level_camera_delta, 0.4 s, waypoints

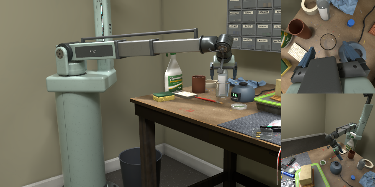R 393 312 1636, 13 79 60, 98 0 -21, 94. Camera 421, -1 23 97, 100 4 0

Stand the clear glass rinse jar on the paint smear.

R506523521510485499494
